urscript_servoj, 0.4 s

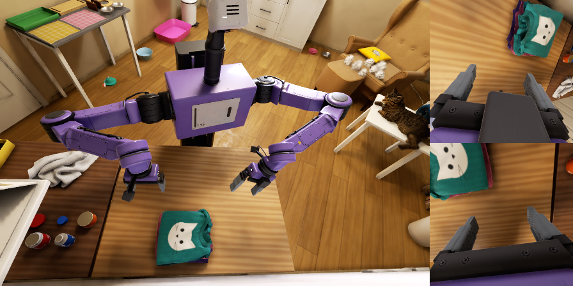R joints 127 92 73 140 -32 -129 -68, 334 -313 214, 6 -2 -100, -28 -96 0, 91. L joints 107 46 81 120 -57 -67 78, 433 22 194, 11 -48 -87, -25 -86 44, 92. Torso joints 652. Base. Camera 627 -230 883, -51 25 -82, 32 94 10
servoj([2.2213, 1.5998, 1.2825, 2.4355, -0.5605, -2.2458, -1.1917]) # right
rq_move(7) # right
servoj([1.8723, 0.7992, 1.4056, 2.0952, -0.9999, -1.1718, 1.3555]) # left
rq_move(6) # left
set_torso([0.652])
set_base([0.000, 0.000, 0.0000])

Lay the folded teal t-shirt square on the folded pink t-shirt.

halt
